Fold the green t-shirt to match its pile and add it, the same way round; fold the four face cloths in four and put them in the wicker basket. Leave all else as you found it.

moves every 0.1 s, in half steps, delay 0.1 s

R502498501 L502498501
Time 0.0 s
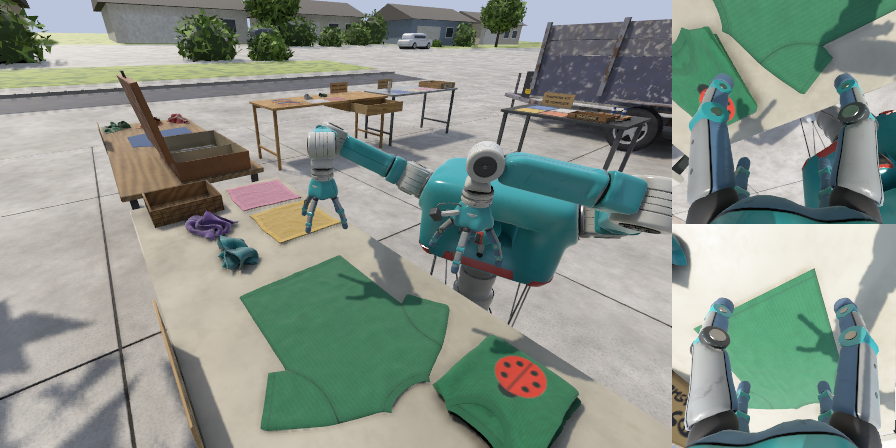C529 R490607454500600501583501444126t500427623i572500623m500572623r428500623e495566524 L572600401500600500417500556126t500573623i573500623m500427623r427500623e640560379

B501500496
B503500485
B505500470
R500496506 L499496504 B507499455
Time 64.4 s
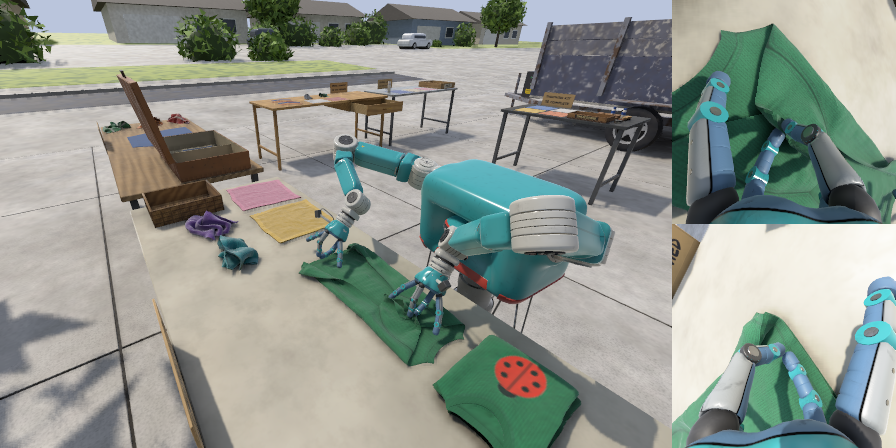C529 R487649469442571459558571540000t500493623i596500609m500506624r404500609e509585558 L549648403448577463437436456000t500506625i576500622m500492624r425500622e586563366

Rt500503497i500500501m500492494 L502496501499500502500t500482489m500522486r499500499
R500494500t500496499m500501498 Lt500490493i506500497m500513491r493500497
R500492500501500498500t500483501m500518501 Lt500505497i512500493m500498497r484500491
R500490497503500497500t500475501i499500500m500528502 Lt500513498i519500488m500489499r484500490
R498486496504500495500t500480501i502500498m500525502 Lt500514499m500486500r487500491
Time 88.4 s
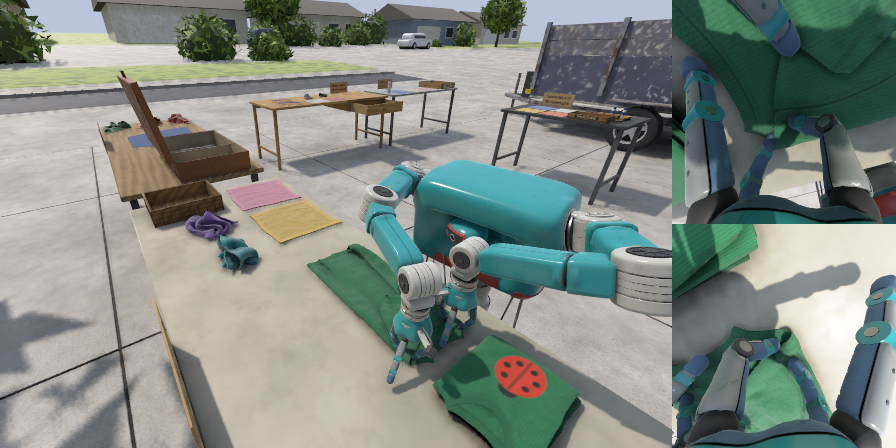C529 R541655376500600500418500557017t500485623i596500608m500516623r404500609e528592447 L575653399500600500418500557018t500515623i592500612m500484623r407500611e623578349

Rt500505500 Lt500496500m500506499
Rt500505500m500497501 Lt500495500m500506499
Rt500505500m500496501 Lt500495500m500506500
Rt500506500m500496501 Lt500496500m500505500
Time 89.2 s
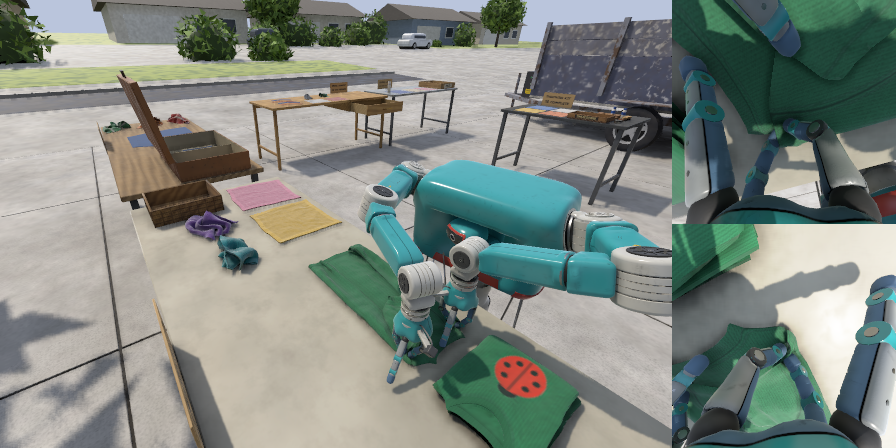C529 R541654376500600500418500557001t500495625i596500608m500509624r404500609e528592447 L575653399500600500418500557003t500509623i592500612m500493625r407500611e623578349

R500504500t500517489i495500504m500478486r504500503 Lt500490496i503500498m500512490r498500498
Rt500520486i495500504m500473482r506500505 Lt500483491i501500500m500520482r501500500
Ri495500504 Lt500479487i497500502m500526476r503500503
Ri495500504r505500504 Li494500505m500528478r504500503
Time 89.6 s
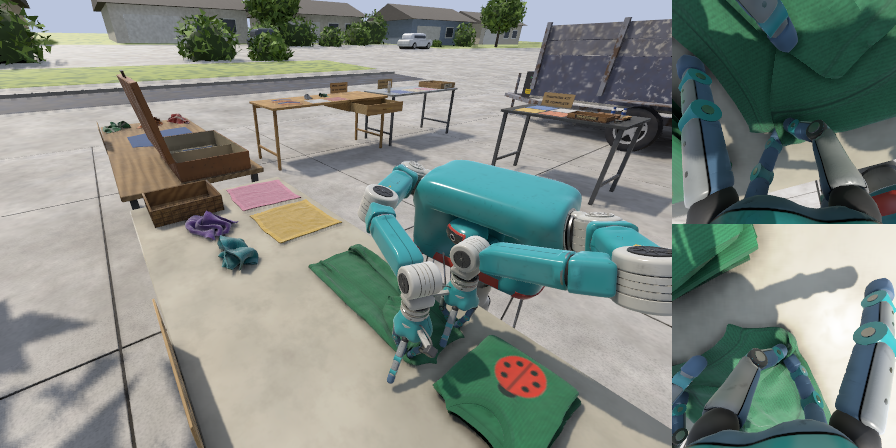C529 R541654376500600500418500557000t500496624i593500611m500508623r407500611e528592447 L575653399500600500418500557000t500508623i594500611m500494626r408500612e624578349

Ri495500504r505500504 Lt500483489i494500504r504500503
Ri494500504r506500504 Li497500502
Ri494500504r505500504 Li498500501r504500503
Ri494500504 Li496500503r502500502
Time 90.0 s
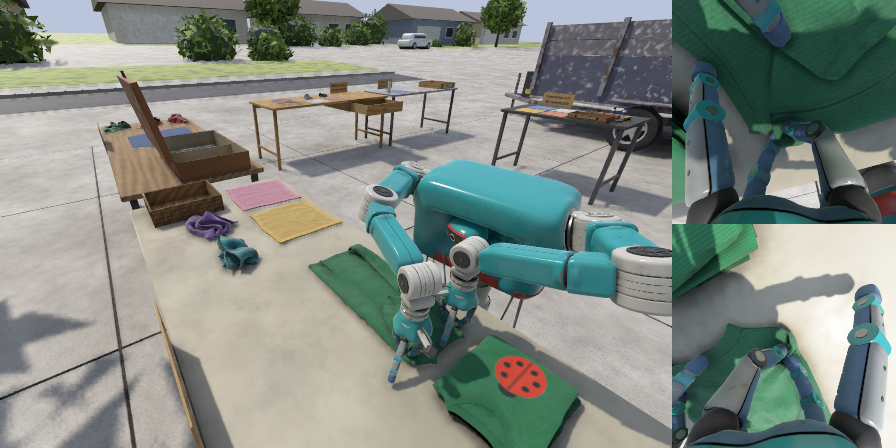C529 R541654376500600500418500557000t500496624i587500615m500508623r413500616e528592447 L575653399500600500418500557000t500506622i586500617m500493625r413500616e623578349

Ri494500503r503500502 Li495500503
Ri494500503r502500501 Li496500502
Rr501500500 Li499500500
Ri495500502r501500500 Li499500500
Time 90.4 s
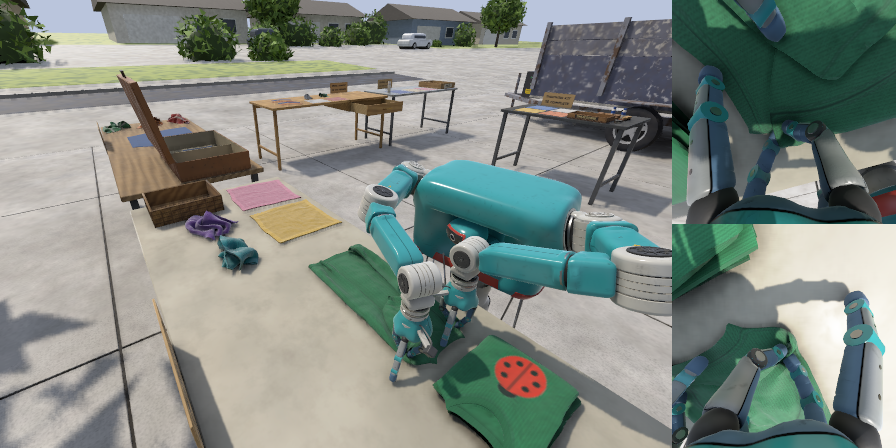C529 R541654376500600500418500557000t500496624i579500620m500508623r417500619e528592447 L575653399500600500418500557000t500506622i581500620m500493625r417500619e623578349

Rr502500501 Li497500501
Rr504500502 Li496500502
Rr505500502 Li496500502
Li496500502
Rr503500502
Rr502500501
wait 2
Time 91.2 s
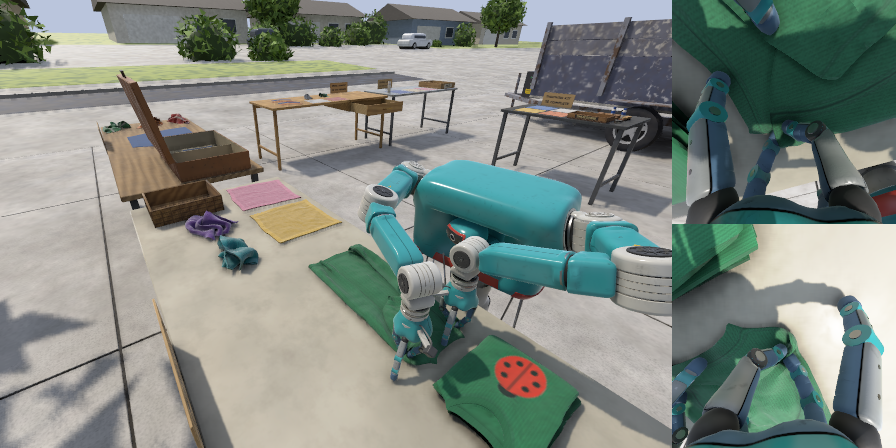C529 R541654376500600500418500557000t500496624i575500622m500508623r424500622e528592447 L575653399500600500418500557000t500506622i575500622m500493625r417500619e623578349

hold
R503492500498500499500 L503494500498500499500
R503480497494500498500 L504480498497500497500
R504462495493500496500 L504464498495500496500m500529478
R504448495494500495500 L505452497494500495500
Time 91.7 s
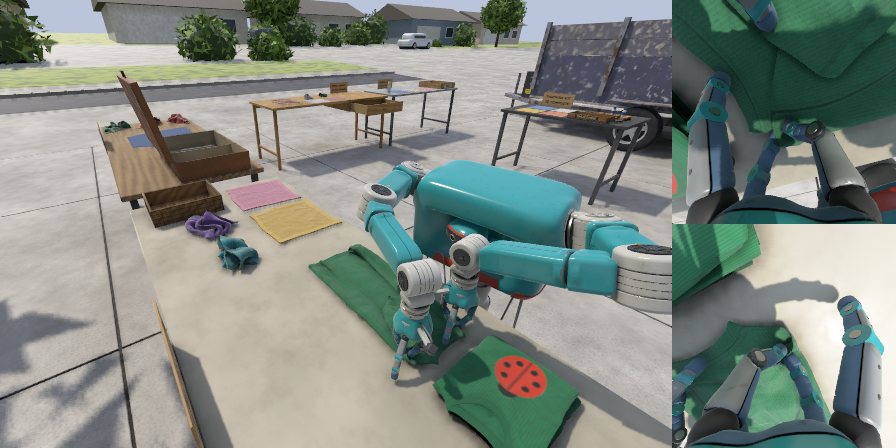C529 R541652376501600498418502557000t500495624i575500622m500508623r424500622e527591447 L575651399501600499418502557000t500506622i575500622m500493625r417500619e623577350

R504446495494500495500 L507446495491500495500
R504448495492500494500 L505448497491500495500
R504456495493500496500 L504458498494500495500e501470511
R503470497 L504470501495500496500
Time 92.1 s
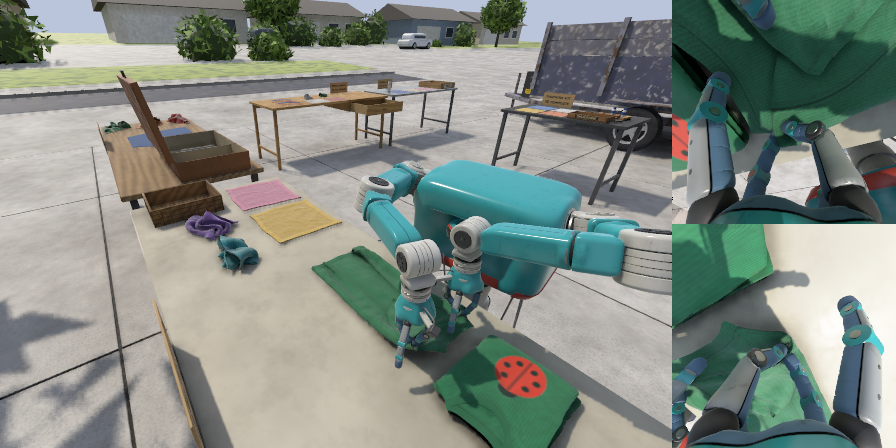C529 R542641374505600493418509557000t500495624i575500622m500508623r424500622e525586449 L576640398505600493418508557000t500506622i575500622m500493625r417500619e624570352

R503484500498500499500 L503484500
hold
hold
hold
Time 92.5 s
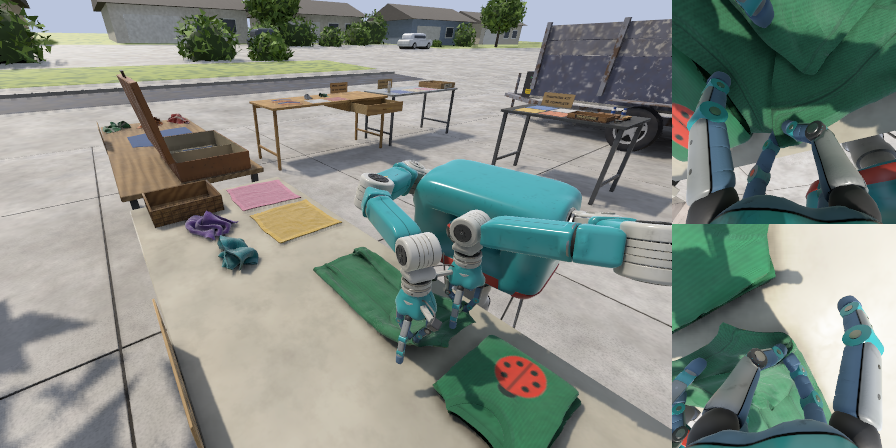C529 R542638374506599491418510557000t500495624i575500622m500508623r424500622e525584450 L577638397506599491418510557000t500506622i575500622m500493625r417500619e624567353

hold
hold
hold
hold
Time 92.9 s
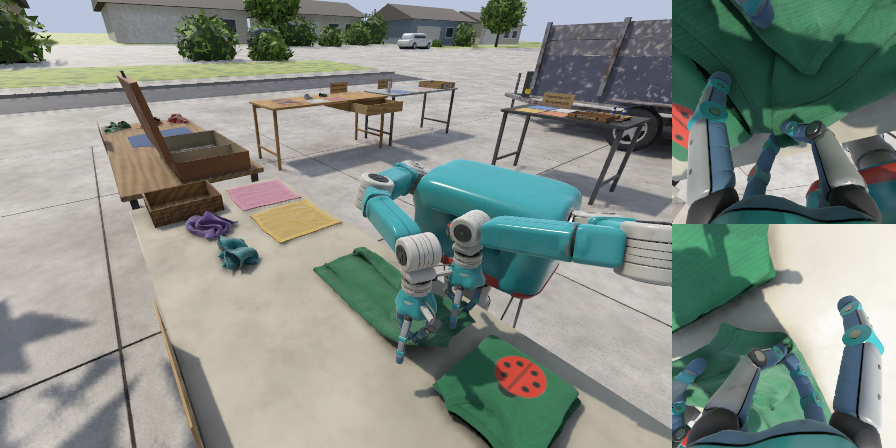C529 R542638374506599492418510557000t500495624i575500622m500508623r424500622e525584450 L577638397506599491418510557000t500506622i575500622m500493625r417500619e624567353

R503492500498500499500 L502492501498500499500
R503486500495500496500 L503486500495500496500
R503474497491500495500 L504476498492502494500
R504464495488502493500 L505464497489502491500
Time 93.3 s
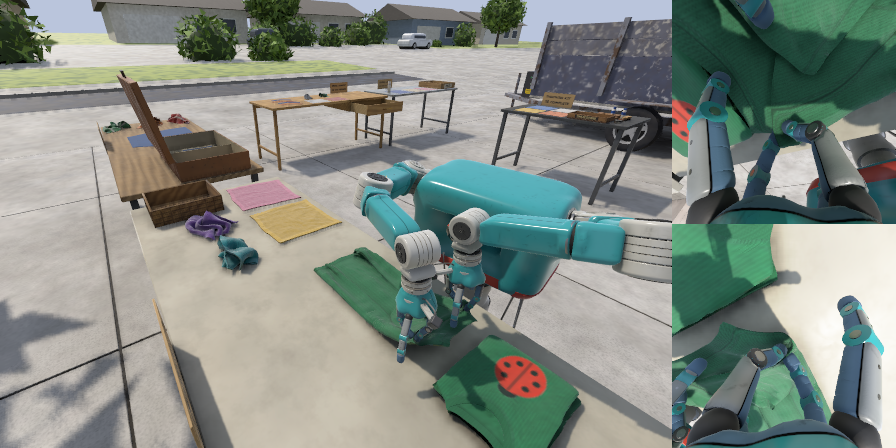C529 R543637374508599489419512557000t500495624i575500622m500508623r424500622e525584450 L577636397508599489419513557000t500506622i575500622m500493625r417500619e624567354

R505452494485502487500 L505452494483502489500
R507444495482502485500 L506446492480502486500
R508438494477502484500 L508440494479502485500
R508438494477502484500 L508438494479502485500
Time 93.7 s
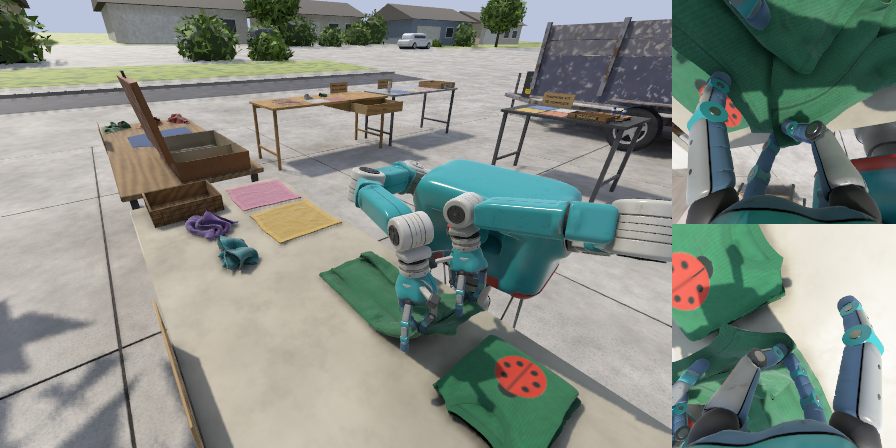C529 R544626372517596477421527556000t500495624i575500622m500508623r424500622e520581454 L578626395516596477421527556000t500506622i575500622m500493625r417500619e622561358

R506436492479502485500 L506436492477502484500
R506438492479502485500 L506438492477502484500e494452545
R509436492477502484500 L509436492477502484500e501436558
R508436494477502484500 L508436494479500485500e505434562
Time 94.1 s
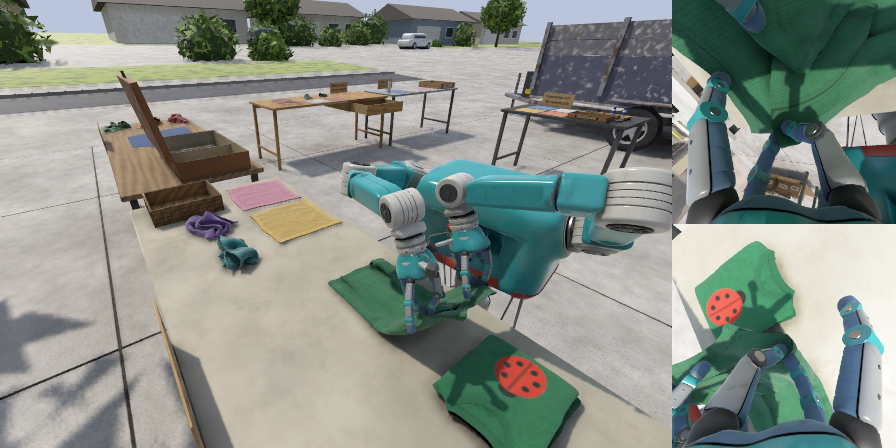C529 R545613369527588461426545551000t500495624i575500622m500508623r424500622e515578459 L580612393527588461427545551000t500506622i575500622m500493625r417500619e620552366

R506434492477500484500 L506436492479500485500e506438568
R506436492479500485500 L506436492477500484500e507446569
R505436494479500485500 L506436492477500484500e507452569
R507438495479500485500 L508438494479500485500e509456567
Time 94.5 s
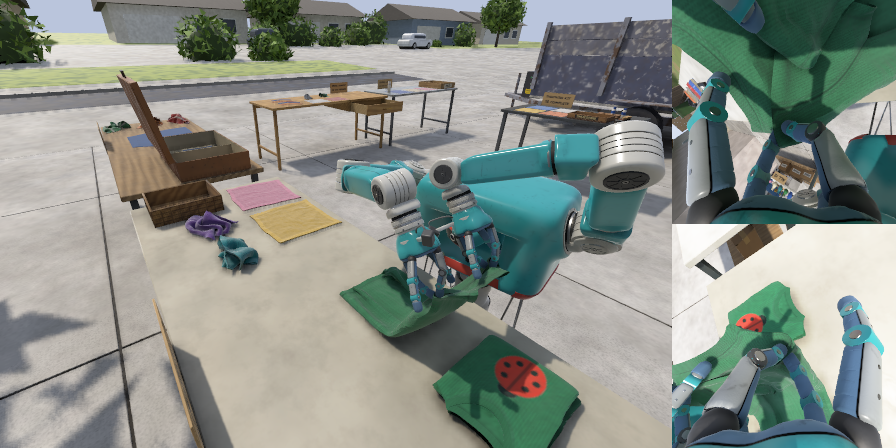C529 R547599367537576447433561542000t500495624i575500622m500508623r424500622e511577463 L582598390537576447433561542000t500506622i575500622m500493625r417500619e621538381

R507448495482500487500 L507446495482500487500e509464560
R507458495486500491500 L504458495486502491500e507476548
R505470497490500494500 L503470497490500494500e504486529
R501482498494500495500 L503482500493500496500
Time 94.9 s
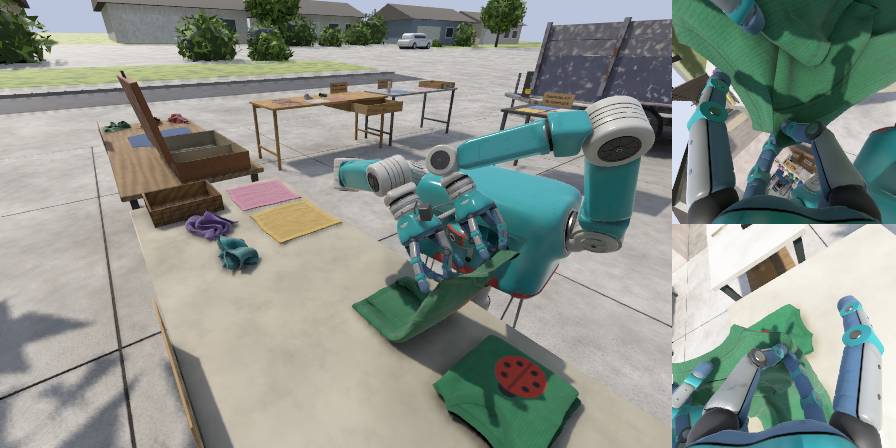C529 R548589365543566438439571534000t500495624i575500622m500508623r424500622e509576465 L583588389543566438439572534000t500505622i575500622m500493625r417500619e623531393

R500500503497500497500 L500502503
R499518504 L499518504
R496532507498500499500 L496532507498500499500
R494542510497500497500 L497542510497500497500
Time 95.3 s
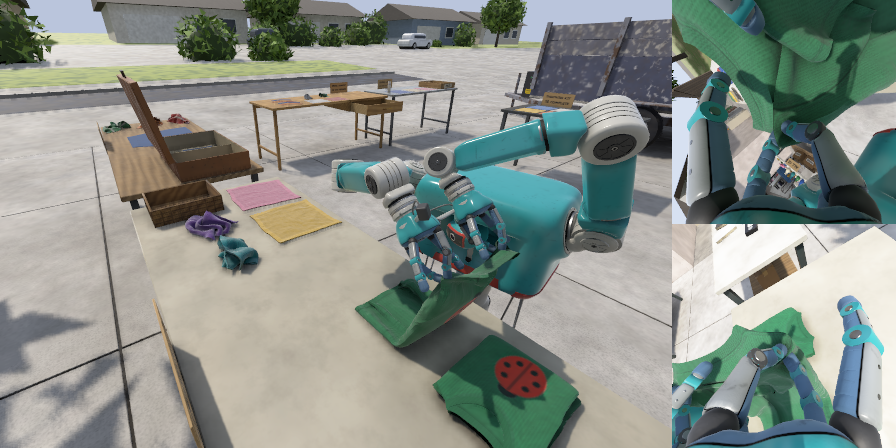C529 R548590366544564437440573532000t500495624i575500622m500508623r424500622e508578466 L582589389544564437440573532000t500505622i575500622m500493625r417500619e622531395

R494546510 L495548512
R494546510498500499500 L495546512497500500500
R498536509498500499500 L496536507
R499524507 L498524506498500499500e485510508
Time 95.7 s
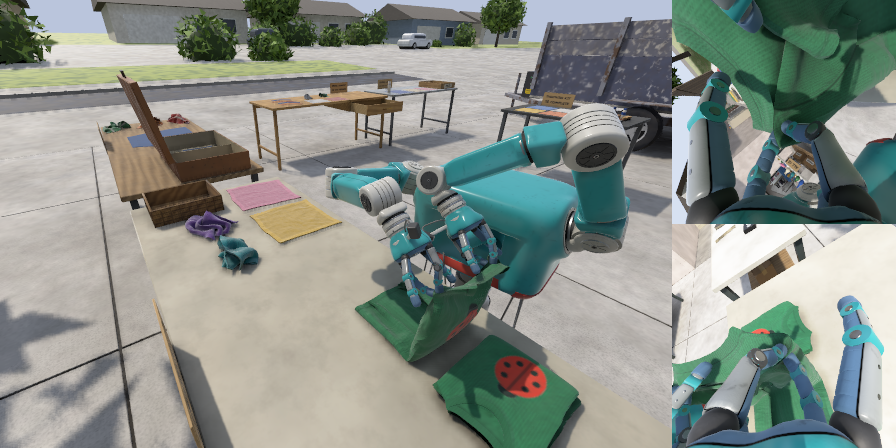C529 R546601368545562436441575531000t500495624i575500622m500508623r424500622e503584469 L581600391545562435441575531000t500505622i575500622m500493625r417500619e616534396

R499512504 L500512506e492504509
hold
L502496501
hold
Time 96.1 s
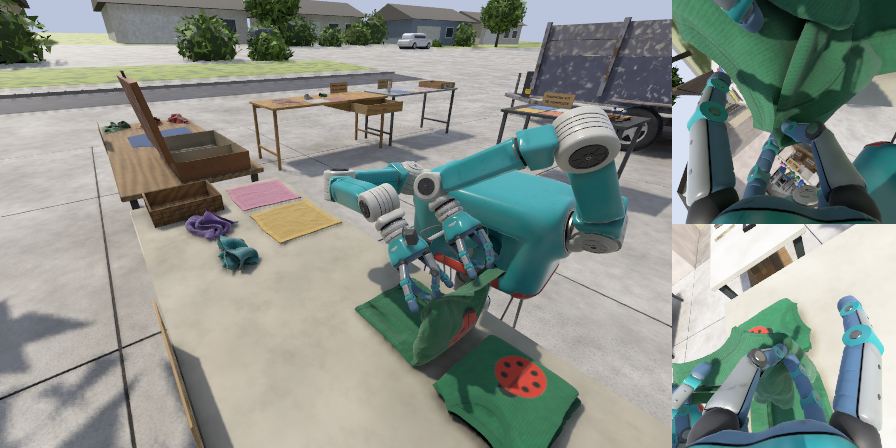C529 R546603368545562436441575531000t500495624i575500622m500508623r424500622e502587470 L581603392545561435441575530000t500505622i575500622m500493625r417500619e614535398

hold
hold
hold
hold
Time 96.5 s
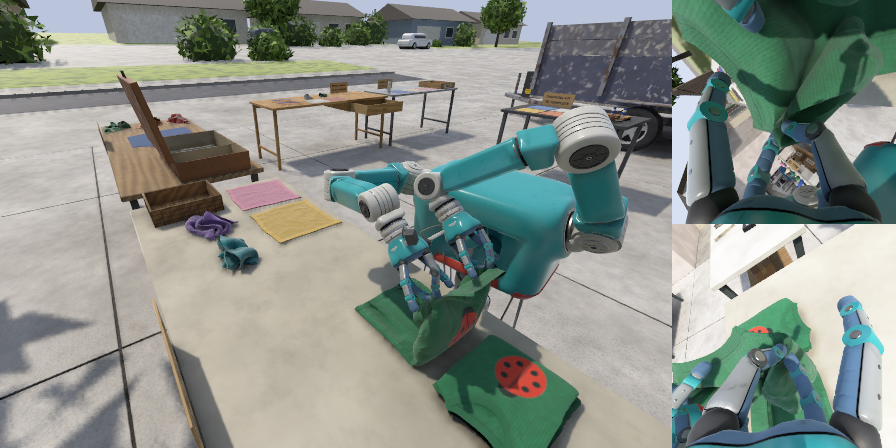C529 R546603368545562436441575531000t500495624i575500622m500508623r424500622e502587470 L581602392545561435441575530000t500505622i575500622m500493625r417500619e614535398

hold
hold
hold
hold
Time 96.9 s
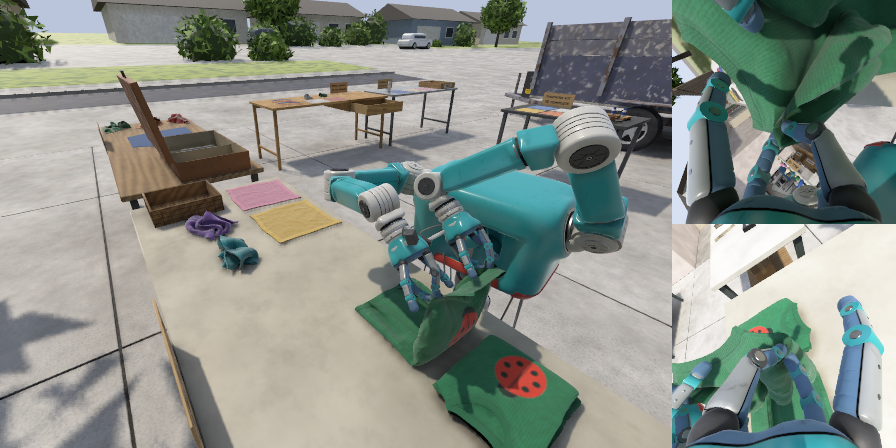C529 R546603368545562436441575531000t500495624i575500622m500508623r424500622e502587470 L581602392545561435441575530000t500505622i575500622m500493625r417500619e614535398

hold
hold
hold
hold
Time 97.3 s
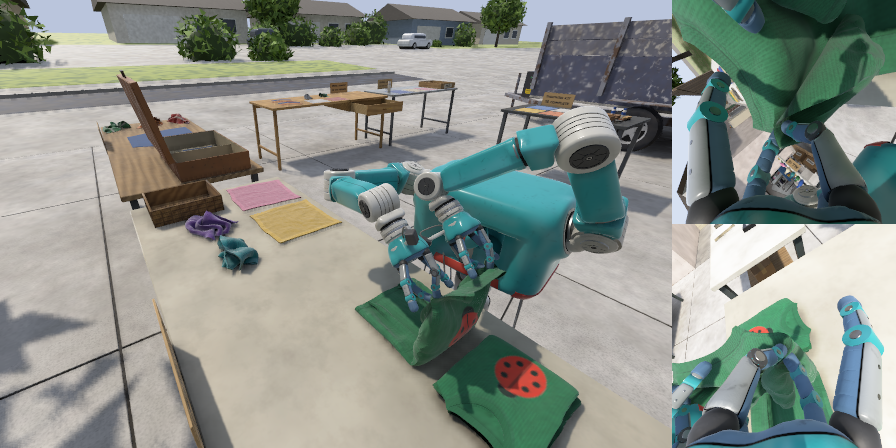C529 R546603368545562436441575531000t500495624i575500622m500508623r424500622e502587470 L581602392545561435441575530000t500505622i575500622m500493625r417500619e614535397

hold
hold
hold
hold
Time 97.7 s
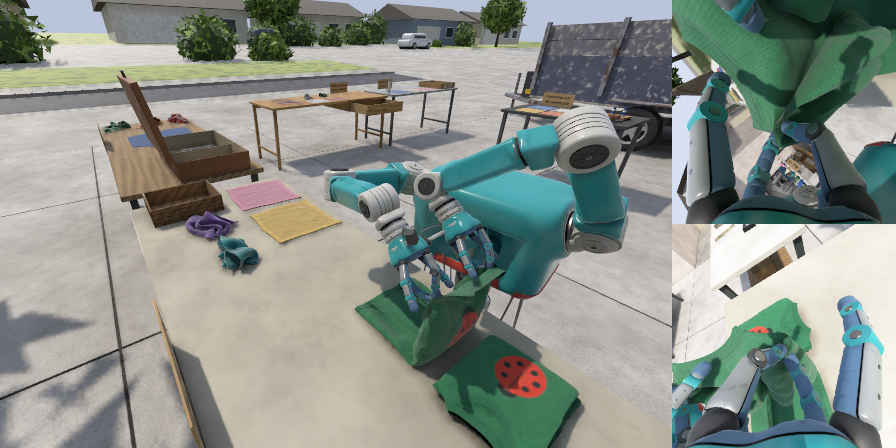C529 R546603368545562436441575531000t500495624i575500622m500508623r424500622e502587470 L581602392545561435441575530000t500505622i575500622m500493625r417500619e614535397

hold
hold
hold
hold
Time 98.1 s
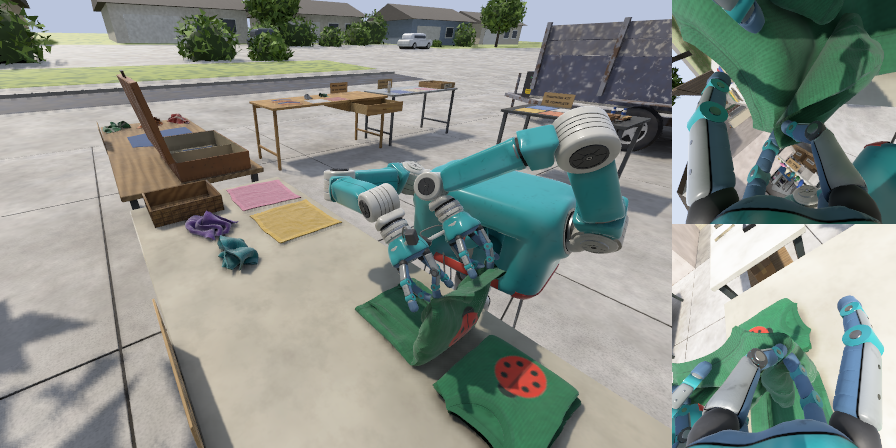C529 R546603368545562436441575531000t500495624i575500622m500508623r424500622e502587470 L581602392545561435441575530000t500505622i575500622m500493625r417500619e614535398

hold
hold
hold
hold
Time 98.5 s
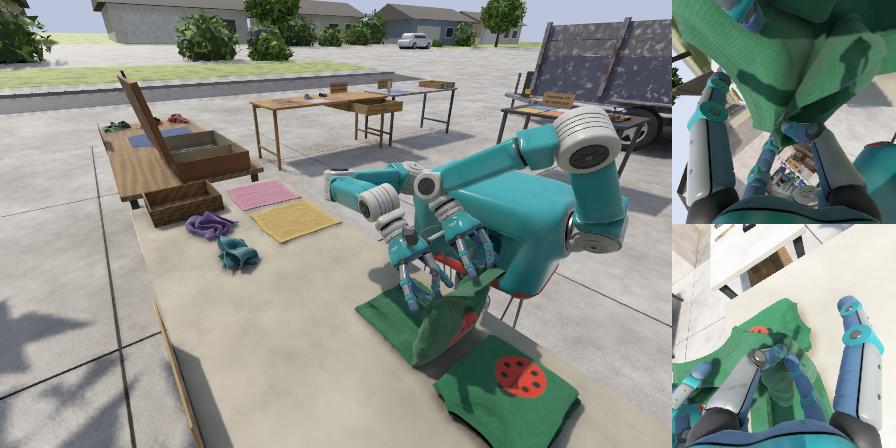C529 R546603368545562436441575531000t500495624i575500622m500508623r424500622e502587470 L581602392545561435441575530000t500505622i575500622m500493625r417500619e614535398

hold
R497500510 L495502512t500484490
R489504522 L489506522502500501500
R480508536502500501500e479496532 L482508534
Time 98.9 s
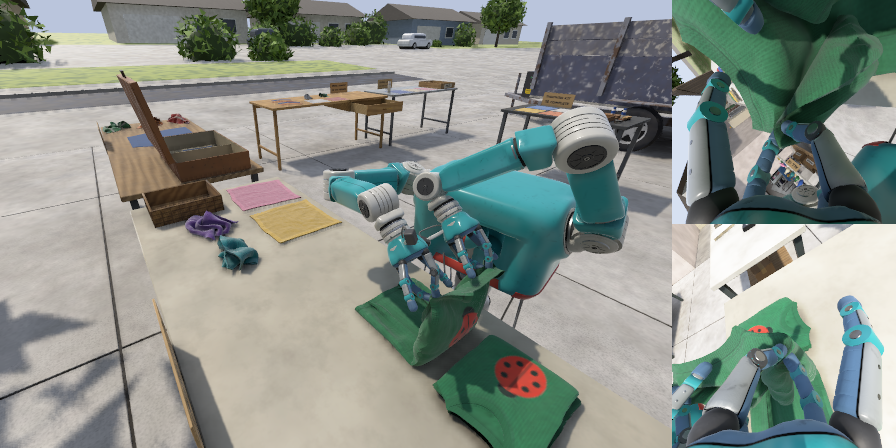C529 R545604370545562436441575531000t500495624i575500622m500508623r424500622e502587471 L580603393545562435441575530000t500505622i575500622m500493625r417500619e613536398

R477512543e475498539 L477512543504502501500
R476512548503500500500e474504543 L474514549
R475514545504502501500e477512540 L474514546503500500500
R479510537e482506534 L479510537502500501500
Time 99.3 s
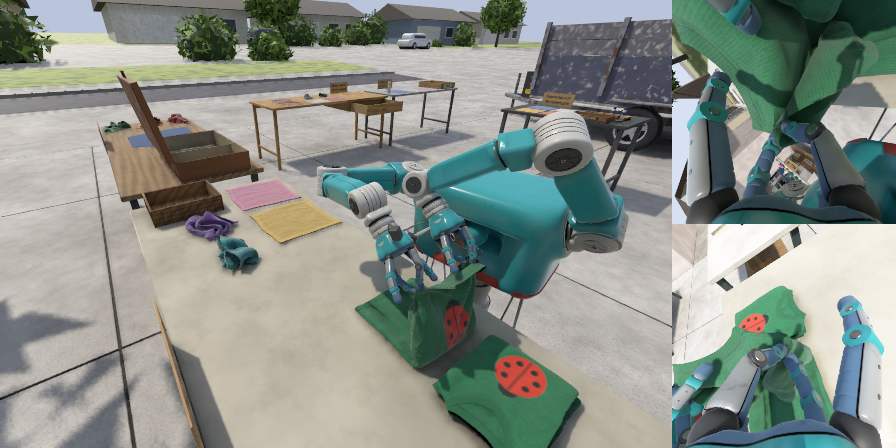C529 R540607379545563437441574532000t500495624i575500622m500508623r424500622e496587479 L575606402544563436441574533000t500505622i575500622m500493625r417500619e608539403

R487508528 L488506527502500501500
R494502513 L496500515
hold
hold
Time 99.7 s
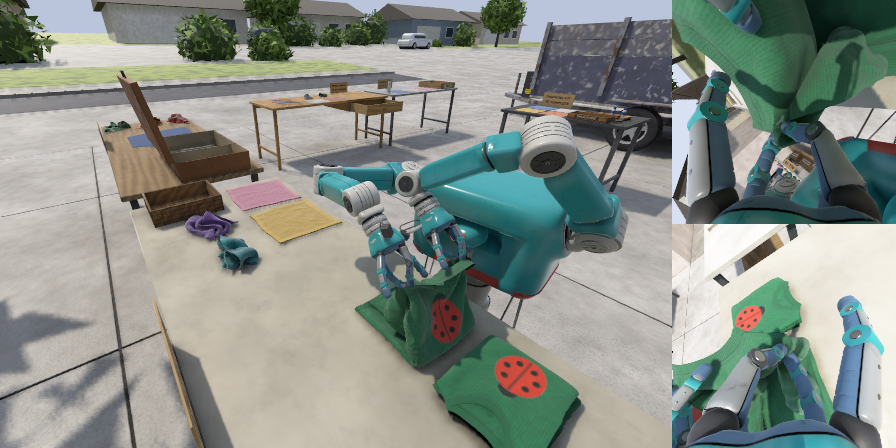C529 R537609384544564437441573533000t500495624i575500622m500508623r424500622e493588485 L572608407544564437441573533000t500505622i575500622m500493625r417500619e604541407

R502496501
hold
R503496500 L503498500
B500500498
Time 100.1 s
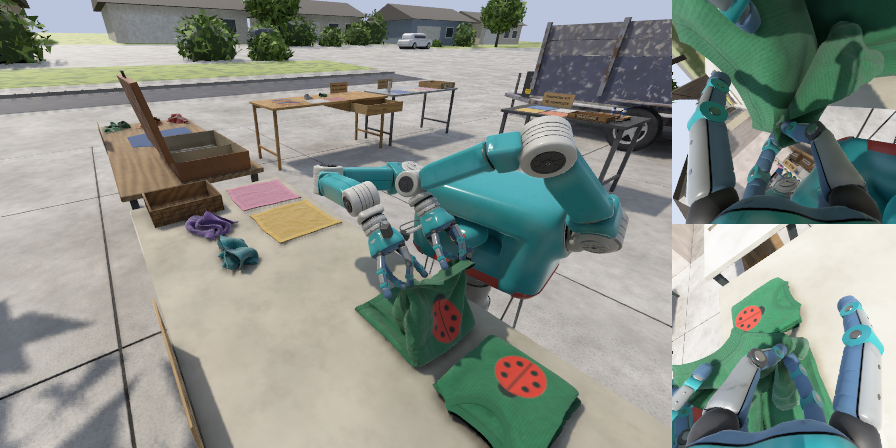C529 R537609384544564437441573533000t500495624i575500622m500508623r424500622e493588485 L572608407544564437441573533000t500505622i575500622m500493625r417500619e604541407

R506498500 L503498500 B500500495
R506496500500498500500 L503496500 B500500491
R507496498 L506496500500498500500 B500500488
R508496496500498500500 L507496498 B500499487
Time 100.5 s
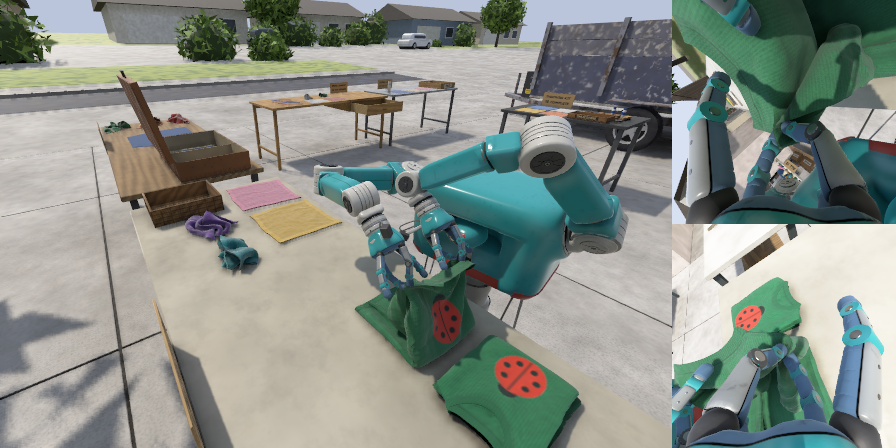C529 R537609384544564437441573534000t500495624i575500622m500508623r424500622e494588486 L572608407543564437441573534000t500505622i575500622m500493625r417500619e604541407

R511498493500498500500 L508498496500496500500 B500499485
R513498490500496500500 L509498495500496500500 B500498484
R516496487500494500500 L512498495500496500500 B500498482
R519496484500494500500 L514498493500494500500 B500497481
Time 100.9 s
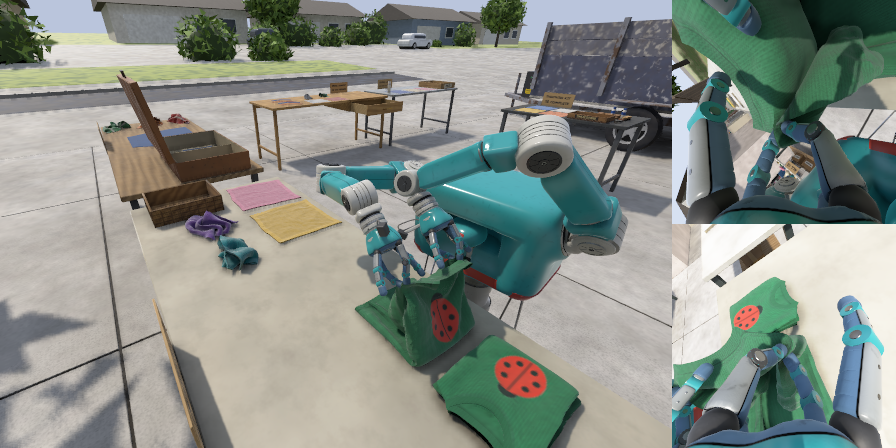C529 R536609385543564436442573535000t500495624i575500622m500508623r424500622e496588488 L571608408542564436442573535000t500505622i575500622m500493625r417500619e602541406

R520496483500494500500 L515496492500492500500 B500496480
R523498482500492500500 L516496490500492500500 B500495480
R524498481500492500500 L519498490500492500500 B500494479
R525496479500492500500 L519498490500492500500 B500493478
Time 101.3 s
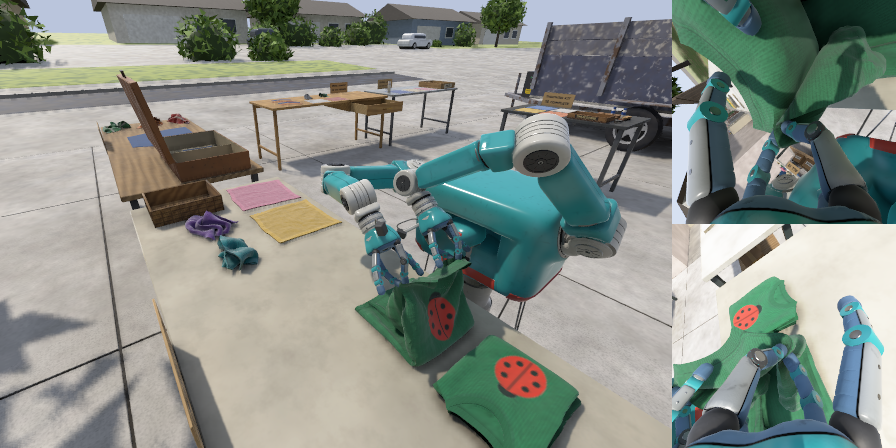C529 R535609386542564436442573535000t500495624i575500622m500508623r424500622e499589489 L570608408542564436442573536000t500505622i575500622m500493625r417500619e600540404

R525496479500492500500 L519498490500492500500 B500492477
R525496479500492500500 L519498490500492500500 B500491477
R526498478499492502500 L520496488500490500500 B500490477
R528498476500492500500 L520496488500490500500 B499489477
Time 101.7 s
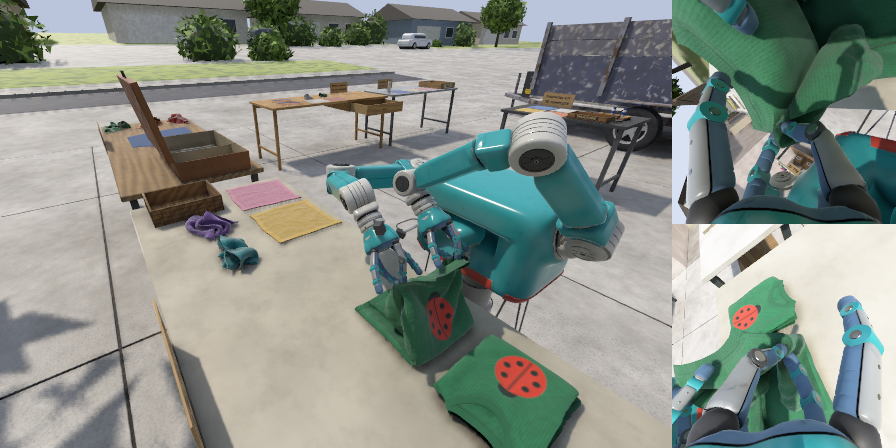C529 R534609386542564436442573536000t500495624i575500622m500508623r424500622e503589491 L570608408541564436442573536000t500505622i575500622m500493625r417500619e597539402

R529498478500490500500 L520498488500492500500e511492493 B499488477
R528496479500490500500 L520496488500492500500 B500488474
R524496481500492500500 L519496490499492502500 B501486476
R525498477500492500500 L519498487500490500500 B501485479
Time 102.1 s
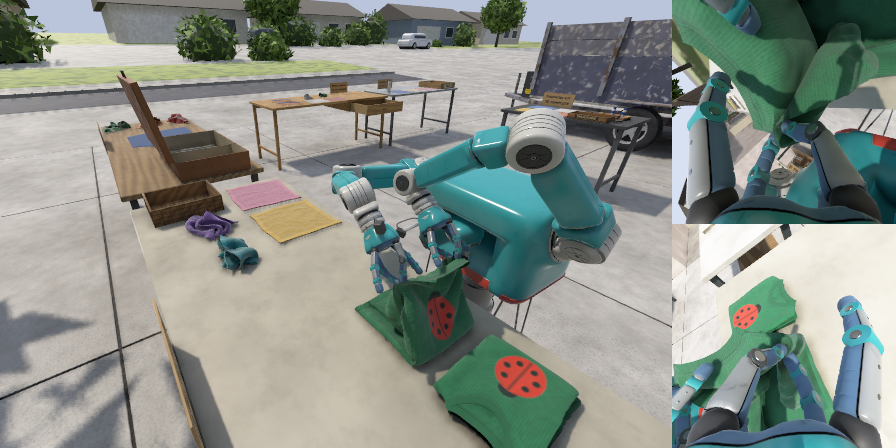C529 R534609387541564436442573536000t500495624i575500622m500508623r424500622e508590491 L570608409541564435442573537000t500505622i575500622m500493625r417500619e594537401

R530498473500492500500 L522498487500490500500 B500484481
R531496476499492502500 L522498490500490500500 B500483481
R527496483499492502500 L521496491500492500500 B501483478
R519496487498494499500 L514496493500494500500 B502482481
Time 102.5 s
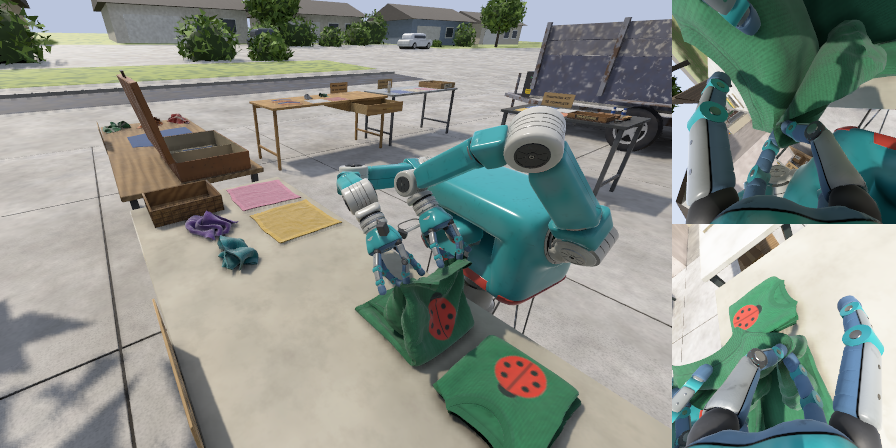C529 R535609386541564436442573536000t500495624i575500622m500508623r424500622e514590490 L571608408542565436442573536000t500505622i575500622m500493625r417500619e592536399

R520498483500494500500 L513498490500494500500 B502481485
R523496482500492500500 L518498491500494500500 B502480487
R524496484500492500500 L518496491500494500500 B502480487
R515498489500496500500 L512496495498494499500 B503479489
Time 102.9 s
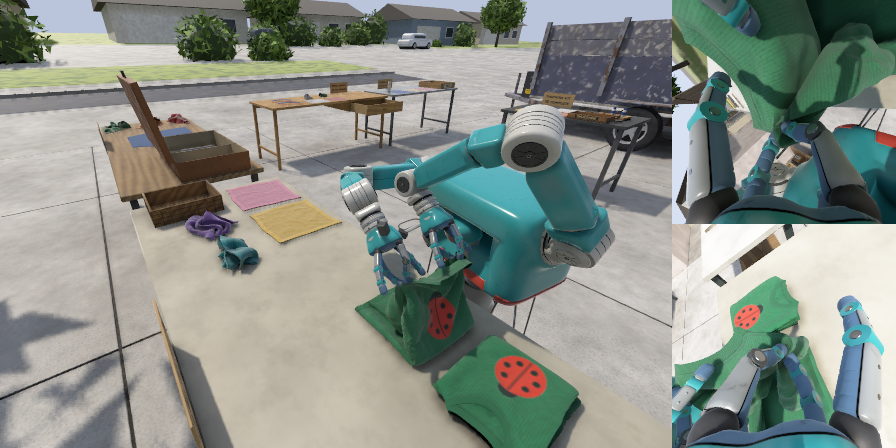C529 R536609386543564436442573535000t500495624i575500622m500508623r424500622e517590490 L571608408542565436442573536000t500505622i575500622m500493625r417500619e591535398

R512498492500496500500 L508498496 B503479491
R511498493 L508498496500496500500 B503478495
R512496492500496500500 L511496496
R508498494 L507498498500498500500
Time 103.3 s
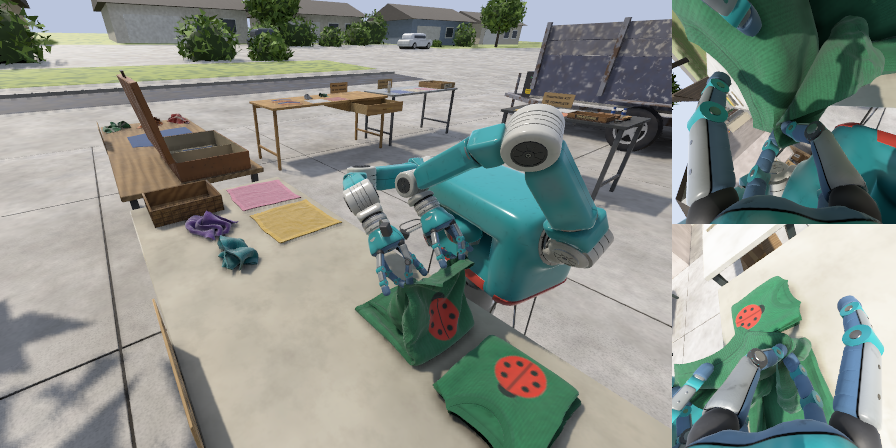C529 R537609385543564437441573534000t500495624i575500622m500508623r424500622e520591489 L572608408543564437441573535000t500505622i575500622m500493625r417500619e590534397

R505496497 L504498501
R507496498 L503498500499498502500
L504496498
R503498500500498500500
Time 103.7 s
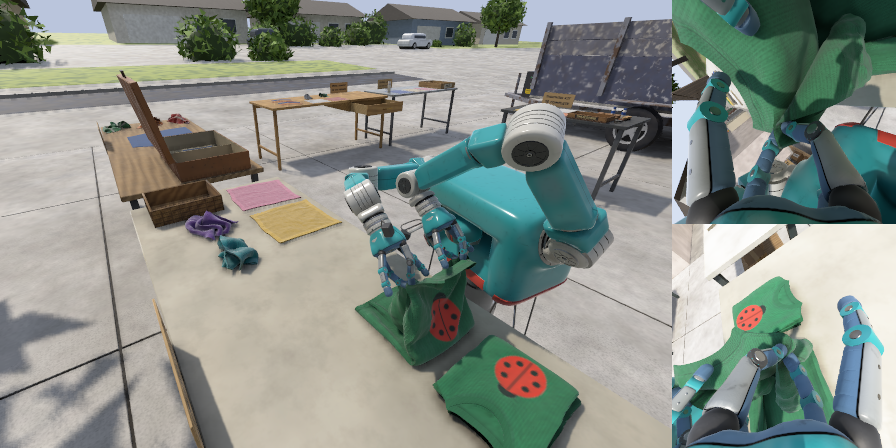C529 R538609384544564437441573534000t500495624i575500622m500508623r424500622e521590488 L573608408543564437441573534000t500505622i575500622m500493625r417500619e590534396

R503498500
L502498501
hold
hold
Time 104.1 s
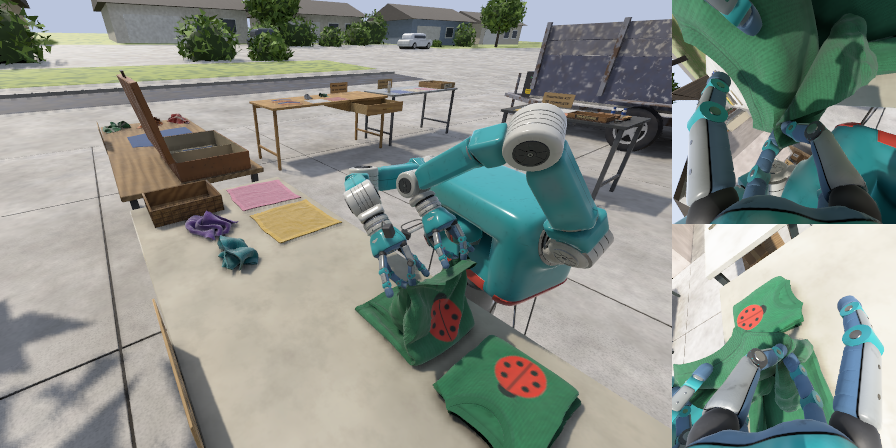C529 R538609384544564437441573534000t500495624i575500622m500508623r424500622e522591488 L573608407543564437441573534000t500505622i575500622m500493625r417500619e590534396

B500500500
hold
hold
R504498495500498500500 L501498498
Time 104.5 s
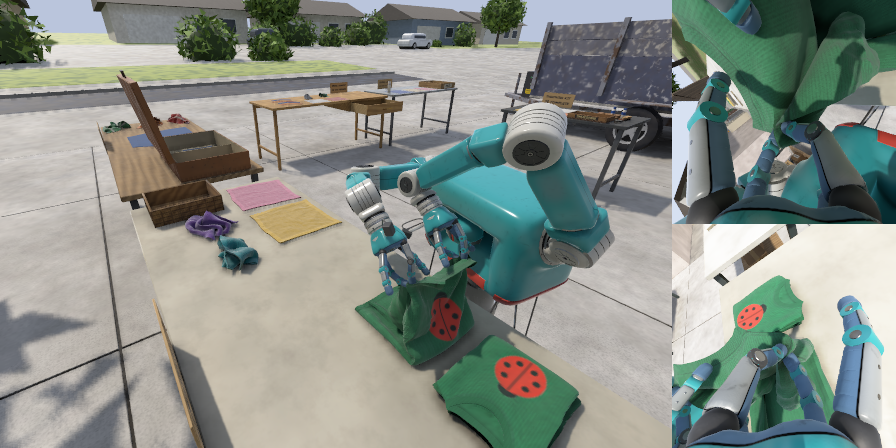C529 R539608386543564437441573534000t500495624i575500622m500508623r424500622e523591489 L574608409543564436441573534000t500505622i575500622m500493625r417500619e591534397

R504500493 L501500496500498500500
R508494499
R503494505
R496498505 L499498502
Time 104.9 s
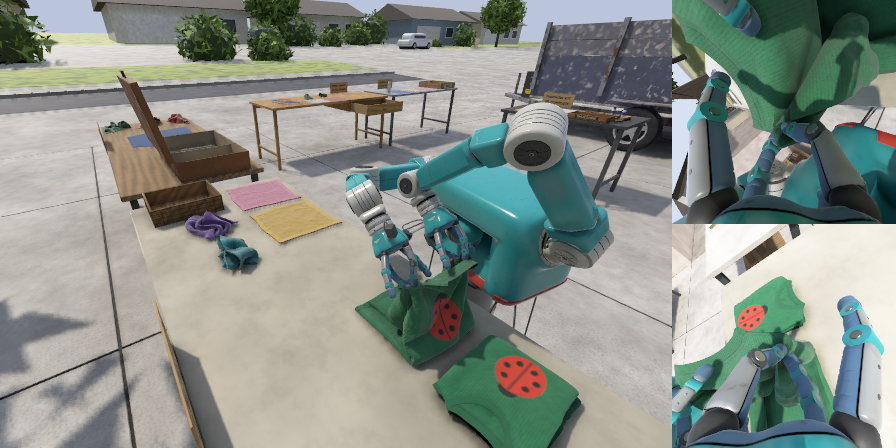C529 R539609384545564438441573533000t500495624i575500622m500508623r424500622e522590487 L574608407544564437440573533000t500505622i575500622m500493625r417500619e591534396

R496500502500502500500 L496498502500502500500
R500498503
hold
hold
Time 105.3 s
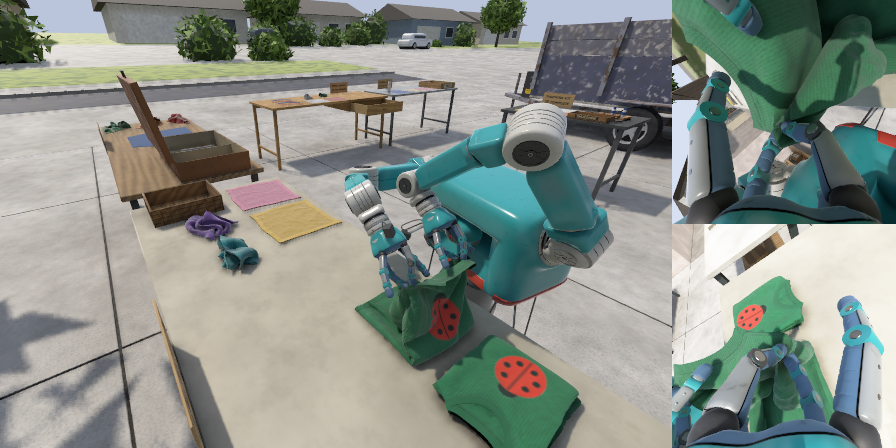C529 R538609384544564437441573534000t500495624i575500622m500508623r424500622e521591488 L573608408543564437441573533000t500505622i575500622m500493625r417500619e591534396

hold
R502496501
hold
hold
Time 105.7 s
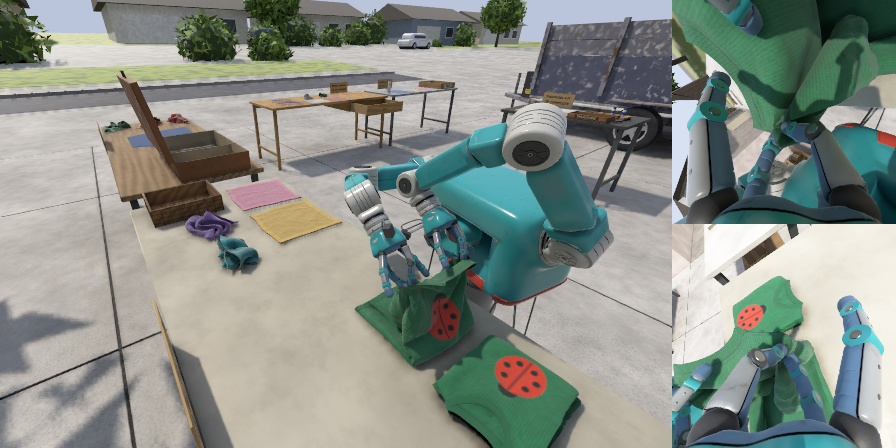C529 R538609384544564437441573534000t500495624i575500622m500508623r424500622e521591488 L573608407543564437441573534000t500505622i575500622m500493625r417500619e591534396

hold
hold
hold
hold
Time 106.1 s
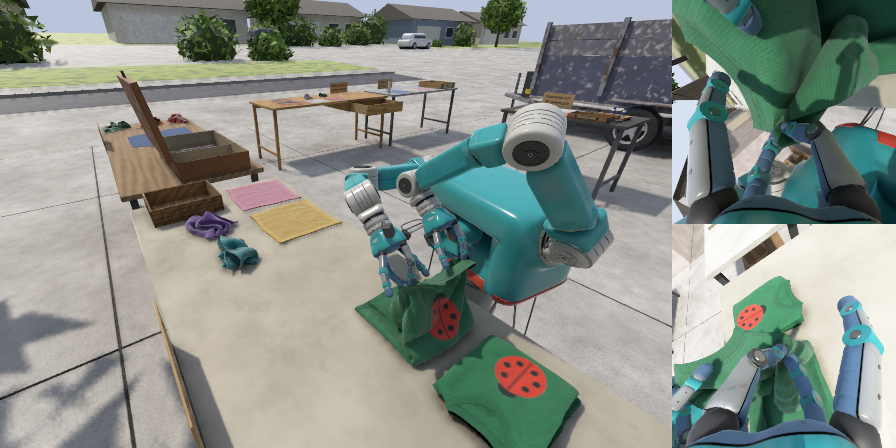C529 R538609384544564437441573534000t500495624i575500622m500508623r424500622e521590488 L573608407543564437441573534000t500505622i575500622m500493625r417500619e591534396

hold
hold
hold
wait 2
Le495504493
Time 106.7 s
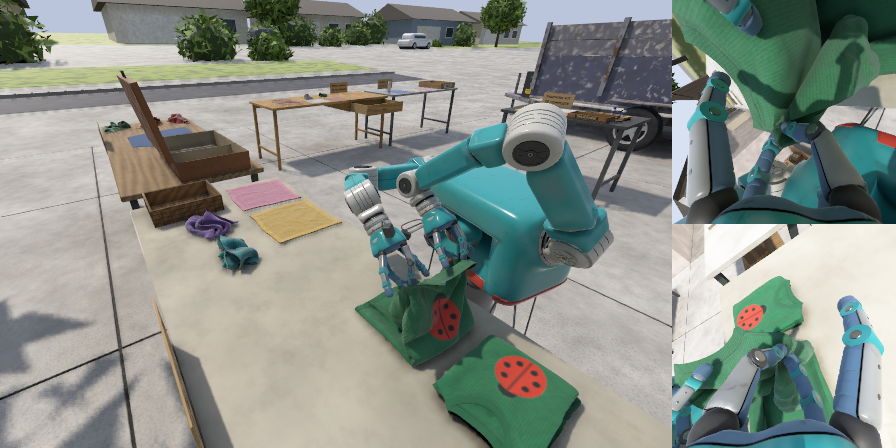C529 R538609384544564437441573534000t500495624i575500622m500508623r424500622e521590488 L573608407543564437441573534000t500505622i575500622m500493625r417500619e591534396

Le483518473
Le474530457
Le470538451
Le469542453
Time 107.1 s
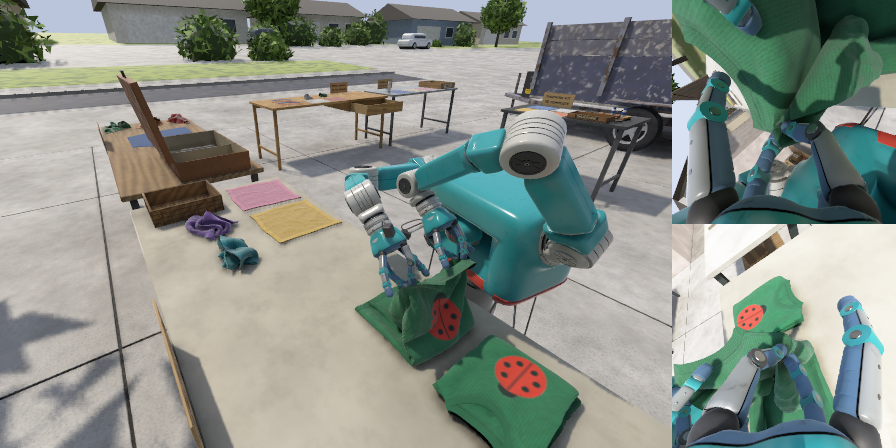C529 R538609384544564437441573534000t500495624i575500622m500508623r424500622e521591488 L573608408543564437441573534000t500505622i575500622m500493625r417500619e587537391

Le469544459
R500498503 L500500503e475536471
R498502506 L498502506501500498500
R493506515 L493506515
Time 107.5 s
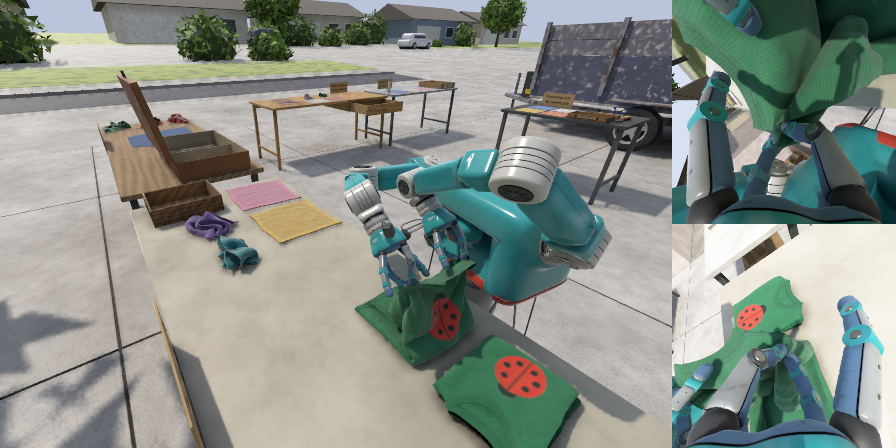C529 R538609384544564437441573534000t500495624i575500622m500508623r424500622e521590488 L573608408543564437440573534000t500505622i575500622m500493625r417500619e581546382

R488510524503502500500 L488510524503500500500
R480518530 L483518530504502501500
R478526536503502500500 L478526536506502502500
R475530539503502500500 L475532539506502502500
